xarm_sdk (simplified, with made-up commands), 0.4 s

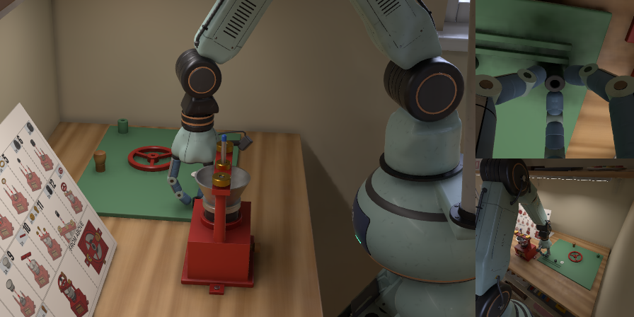R 393 91 33, -1 0 -100, 41 91 -1, 21, tips 0 -18 147, 16 10 147, -16 9 147. Base. Camera 312 1267 692, 0 -90 -44, -100 -3 4
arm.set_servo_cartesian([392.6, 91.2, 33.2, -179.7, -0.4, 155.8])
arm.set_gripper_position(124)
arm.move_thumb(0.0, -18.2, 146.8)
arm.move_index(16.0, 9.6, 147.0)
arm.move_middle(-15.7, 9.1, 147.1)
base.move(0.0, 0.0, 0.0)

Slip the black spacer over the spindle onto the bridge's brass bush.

arm.set_gripper_position(8)
arm.move_thumb(0.0, -11.6, 144.3)
arm.move_index(7.6, 4.4, 143.1)
arm.move_middle(-7.1, 4.1, 143.2)
